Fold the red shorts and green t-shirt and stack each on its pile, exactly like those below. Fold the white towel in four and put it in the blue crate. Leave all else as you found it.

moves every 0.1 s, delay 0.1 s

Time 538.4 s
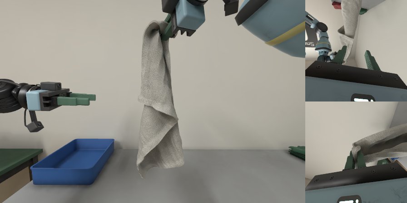C506 R510460337465521592507598481009e579506274 L458506337598505521480491598056e381540263 E500506

L510497493495502493500
L509498494496502494500
L506499496498501496500
hold
hold
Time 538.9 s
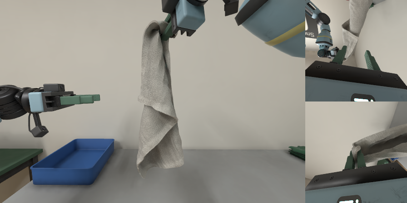C506 R510460337465521592507598481009e579506274 L462505334598496518482500598056e380543262 E500506

hold
hold
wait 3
L500501500503499500500
L501503500507497499500
L501504499509496499500
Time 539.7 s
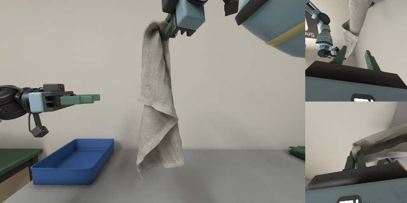C506 R510460337465521592507598481009e579506274 L462505334598496519481498598056e380544262 E500506

L501503499509496499500e495504495
L501502500510495499500
L501503500511495498500
L502504500512495498500
L502504500513494499500
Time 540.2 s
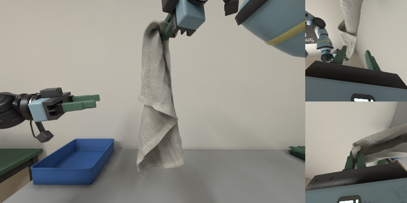C506 R510460337465521592507598481009e579506274 L463507334596490526473480594056e377547260 E500506

L503504499514494499500
L503504499515494498500
L503503500515494498500
L504503500515493498500
L505503500515493498500
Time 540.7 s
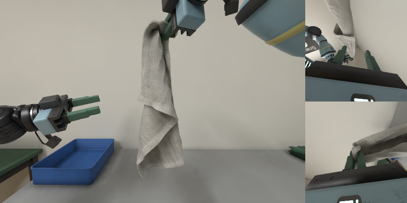C506 R510460337465521592507598481009e579506274 L465509334592479533461457582056e375555259 E500506

L505503500515493498500
L505502500516493498500
L505502500517493498500
L505502500516493498500
L506501500516493498500
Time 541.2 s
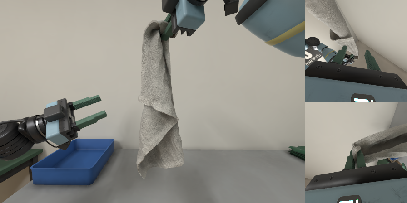C506 R510460337465521592507598481009e579506274 L467511334586466537450437559056e378566261 E500506

L506500500516493498500e513523507
L506501500516493498500e514523507
L506500500514494498500
L507501500512495498500
L507500500512495498500
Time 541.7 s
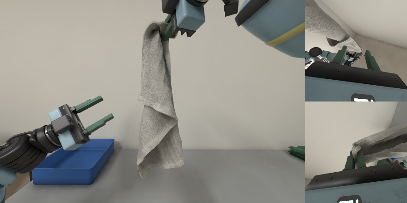C506 R510460337465521592507598481009e580507274 L471511334580451535441424529056e387581266 E500506

L508500501512495499500
L509500501512495499500
L509500501511495498500
L509501501510495498500
L509501501510495499500
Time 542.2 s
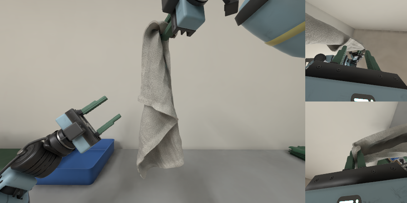C506 R510460337465521592507598481009e580507274 L475511334576442531438422508056e396590269 E500506

L509500501510496499500
L508499501509496499500
L508499502508496499500
L507500501508496499500
L507500501507497499500e522510503
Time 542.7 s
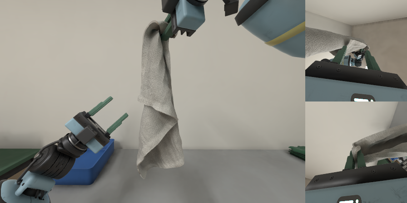C506 R510460337465521592507598481009e580507274 L480511335572436526436424488056e408597272 E500506

L506500501506498499500e520509503
Le512505502
L500500500500500500500
hold
hold
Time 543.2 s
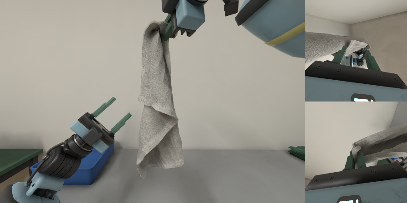C506 R510460337465521592507598481009e580507275 L482511335571434524436425482056e413599273 E500506

hold
hold
hold
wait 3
Le494496500
Le488492500
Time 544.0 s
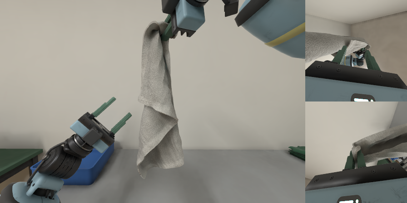C506 R510461337465521592507598481009e580507275 L482511335571434524436425482056e413599273 E500506

Le487491500
Le488491499
Le489491499
hold
R500500500 L500500500
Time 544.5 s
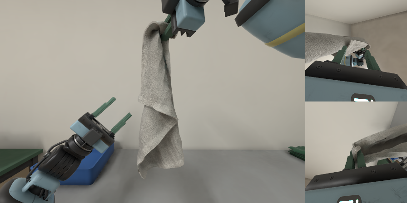C506 R510461337465521592507598481009e580507275 L482512335571434524436425482056e407595273 E500506

hold
hold
hold
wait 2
R500495499e493502505 L500495499e504499500
R500487498e486501508 L500487499501500500500e510496500
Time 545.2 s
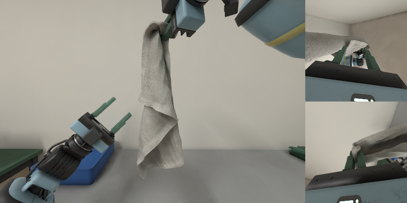C506 R510460337465520592507598481009e578508276 L482511335571434524436425482056e407595273 E500506

R500481498e483496508 L500480499e514491500
R500476499e482490505 L500476499e514486500
R500473499501500500500e482486502 L500474499e513483501
R500476499e485487501 L500477500e511484500
R500480500e489487501 L500480500e509484499
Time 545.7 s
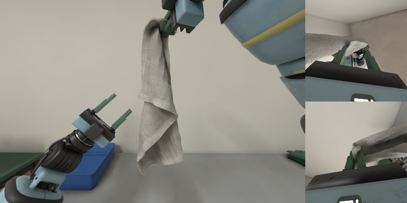C506 R510457339465520592507598481009e569512280 L482508337571434523436425481056e414598277 E500506

R500480500e490486500 L500480500e509483499
R500481500e490486500 L500480500e510484498
R500481501e489486500 L500480500e511484498
R500481501e489486499 L500482501e511484497
R500483501e488488500 L500484501e512485496
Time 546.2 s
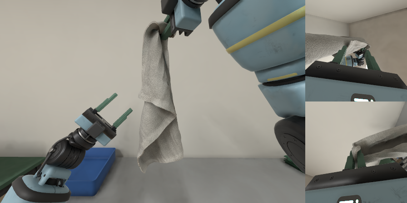C506 R510458342465520592507598482009e564516283 L482509341571434523436425481056e418601279 E500506

R500490503e488493502 L500490502e514488494
R500498504499501500500e488501503 L500497502499500500500e513495494
Re491503502 L500502502e507501497
hold
R499499499
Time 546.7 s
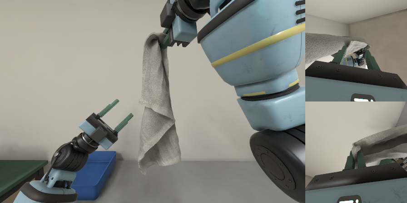C506 R510463346466521592507598480009e558522287 L482513344571434524436425482056e425604279 E500506

hold
hold
hold
L500500500
R501499500500500501500
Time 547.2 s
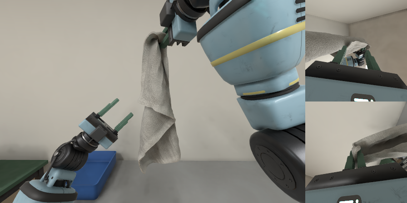C506 R510462346466521592507598481009e558522287 L482513344571434524436425482056e424604280 E500506

hold
L502498500499501500500
L504497500497502500500
L506495501496504500500
L508494501495505500500
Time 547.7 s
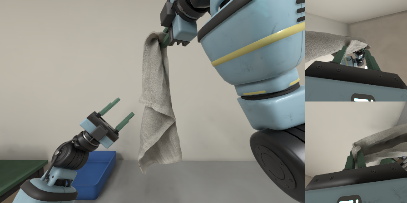C506 R510462346465521592507598481009e558522287 L483512344572435524436425486056e424603280 E500506

L511492502494505501500
L512490502494505501500
L513488503
L514488504499501500500
L514488503
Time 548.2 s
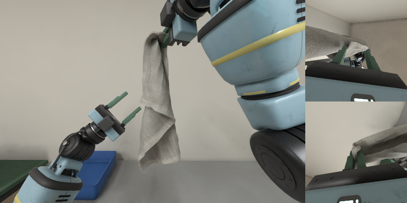C506 R510462346466521592507598481009e559522287 L489507346574437524436423497056e424597284 E500506

L512488504
L508491503
hold
hold
hold
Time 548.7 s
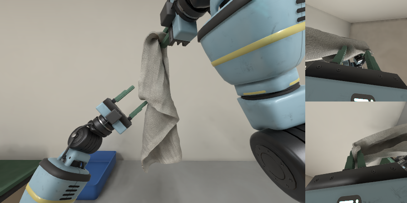C506 R510462346465521592507598481009e558522287 L494503347574437524436423497056e427592287 E500506

hold
hold
hold
hold
hold
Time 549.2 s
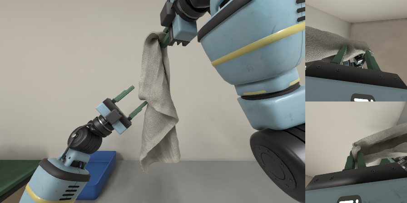C506 R510462346465521592507598481009e558522287 L494503347574437524436423497056e427592287 E500506

L500502501500500498500
L499505502501500496500
L499507502502500495500
L498508502502500494500
L498508502501500494500
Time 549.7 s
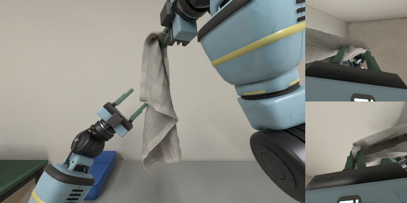C506 R510462346466521592507598481009e558522287 L493505348570432522431427496056e431596286 E500506

L498506502501500495500
L498503502
hold
L500500500
hold
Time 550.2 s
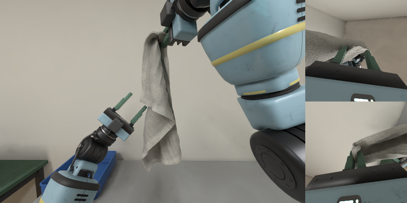C506 R510462346465521592507598481009e558522287 L492508349566428522427431495056e437600284 E500506

hold
hold
hold
hold
hold
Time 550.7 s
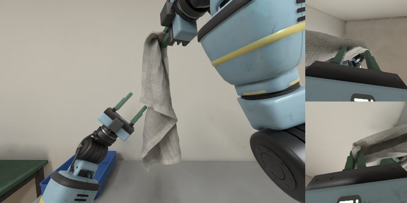C506 R510462346465521592507598481009e558522287 L493508349566428522427431495056e437600284 E500506

hold
L502498501
L504496501
L506494502
L507494503
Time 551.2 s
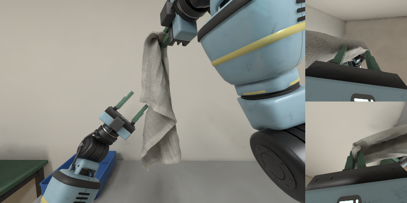C506 R510462346466521592507598481009e558522287 L494506349566428521427431495056e438599284 E500506

L506495502
L505496502500500500488
L502497501
L500498500500500500483
hold
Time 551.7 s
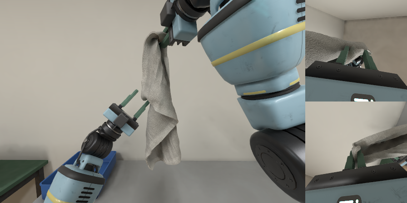C506 R510462346465521592507598481009e558522287 L496504350566428521427431495032e440596286 E500506

L499499500500500500490
L499498500500500500490
L499498500500500500490
L500499500500500500490
L500499500500500500490
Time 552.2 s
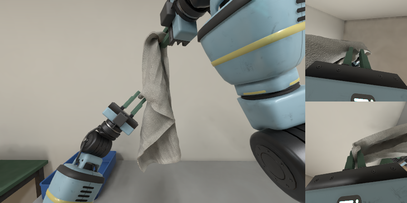C506 R510462346465521592507598481009e558522287 L496503350566428521427431495013e439596286 E500506

L499499500500500500494
L499499500500500500495
hold
hold
hold
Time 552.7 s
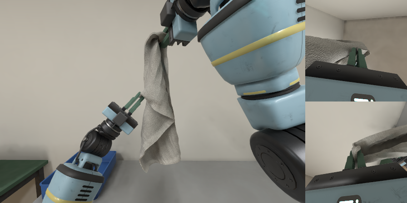C506 R510462346465521592507598481009e558522287 L495503350566428521427431495006e439596286 E500506

L500500500500500500490
hold
hold
hold
hold
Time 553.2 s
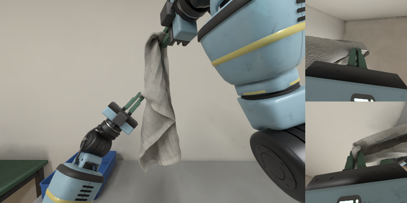C506 R510462346465521592507598481009e558522287 L495503350566428521427431495005e439596286 E500506

hold
hold
hold
hold
hold
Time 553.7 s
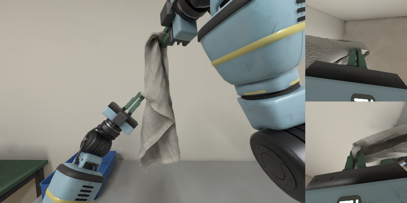C506 R510462346465521592507598481009e558522287 L495503350566428521427431495005e439596286 E500506

hold
hold
hold
hold
hold
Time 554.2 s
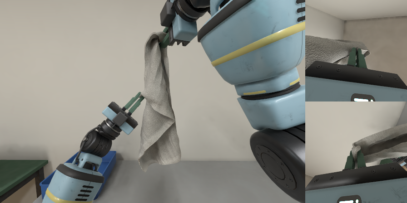C506 R510462346465521592507598481009e558522287 L495503350566428521427431495005e439596286 E500506

hold
hold
hold
hold
hold
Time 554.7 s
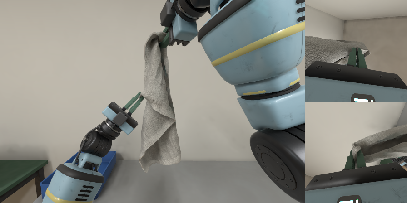C506 R510462346465521592507598481009e558522287 L495503350566428521427431495005e439596286 E500506

hold
hold
hold
hold
hold
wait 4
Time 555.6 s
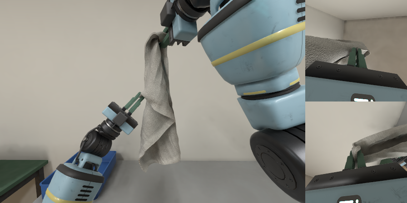C506 R510462346465521592507598481009e558522287 L495503350566428521427431495005e439596286 E500506

hold
hold
hold
hold
hold
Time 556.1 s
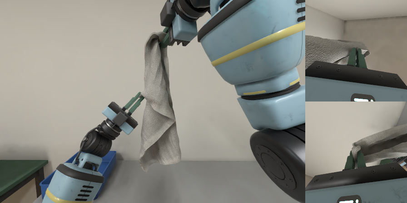C506 R510462346465521592507598481009e558522287 L495503350566428521427431495005e439596286 E500506

R502501500500498500500 L497497500500499502500
R504503500500496500500 L495495500500498504500
R505505500500495501500 L494493500500497506500
R505506500500495501500 L493493500500496507500
R506507501500494500500 L492491500500496508500
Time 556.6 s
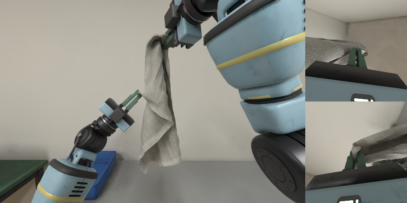C506 R512464346460520589508598481009e560524288 L493501350570433524432427492005e434593287 E500506

R505508501500493500500 L492491500500495508500
R505509501500493500500 L492489500500495509500
R505510501500493500500 L492489500500495510500
R505512500500494500500 L491488500501495510500
R505513500500494500500 L491488500500495510500
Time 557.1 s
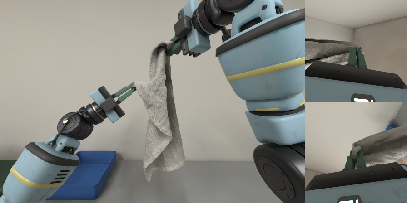C506 R515470346448521583511598482009e565532292 L488494350578446531448416486004e416579288 E500506

R505515501499494500500 L492487500500495511500
R505516501499494500500 L492486500500494511500
R505517501500494500500 L491485501498494510500
R504518501500494500500 L491484501497495509500
R502518500500493500500 L491484501496495509500
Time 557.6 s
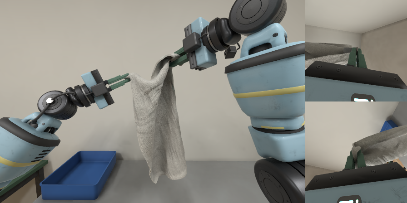C506 R518478347440521577513598483009e568539294 L484487351583461540465408483004e406566287 E500506

R501518500499493500500 L491483502495495508500
R500517501499495499500 L491483501495495508500e489467492
R498517501500496499500 L492483501495495508500e492467492
R496518501500497500500 L493483501496495508500e496469493
R495517501500497500500 L494484501496495508500
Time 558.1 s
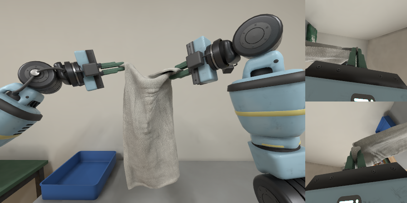C506 R518488347433522571515597484009e569549296 L479478352584478550481402489004e400548283 E500506

R493516501500497499500 L496484501495495508500
R492516501500497499500 L498484500495495507500
R492516501500497500500 L500486500496495506500
R492515501500497500500 L501487500496495506500
R491514501 L502488500496496506500
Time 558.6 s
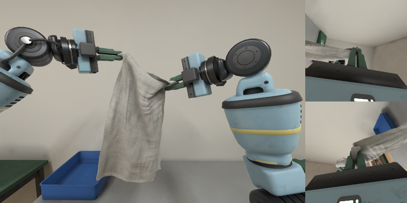C506 R514497348429523567517597484009e568557296 L477470352580494559495400496004e401533280 E500506

R491512500499498500500 L503489500497496505500
R492511500 L503491500497496504500
R493509500500498499500 L502492500497496503500
R496506501 L501495499
hold
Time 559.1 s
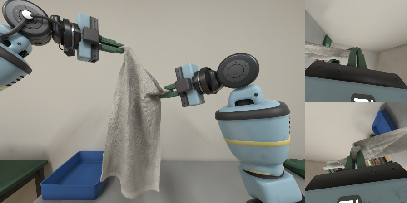C506 R509503348427524564518597484009e566563296 L478465352576503565503400502005e406523278 E500506

hold
hold
hold
hold
hold
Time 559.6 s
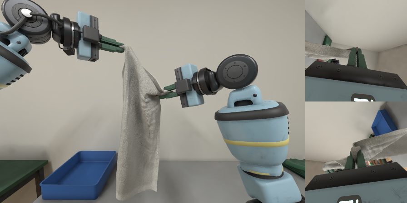C506 R509503348427524564518597484009e566563296 L479464352576503565503400502005e406522278 E500506

R500500500500500500525
hold
hold
hold
hold
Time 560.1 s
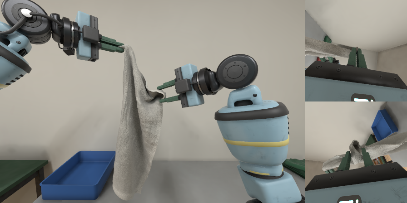C506 R509503348427524564518597484034e566563296 L478464352576503565502400502005e406522278 E500506

hold
R503501498500500500505
R510503494
R518505491500500500506
R523507488
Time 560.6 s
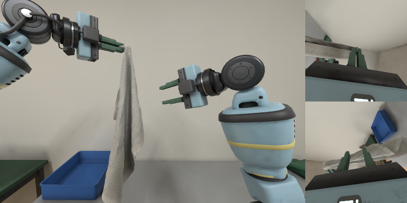C506 R512504346427524564518597484044e568564296 L478464352576503565502400502005e406522278 E500506

R526509486500500500507
R527509485
R525509486500500500504
R521507488
R516505492
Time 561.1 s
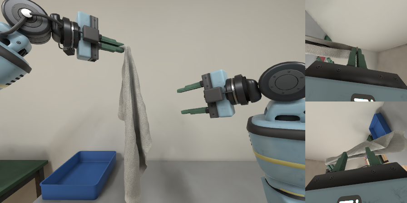C506 R526509339427524565518597484056e576571295 L478464352576503565503400502005e406522278 E500506

R507502496
hold
R500500500
hold
hold
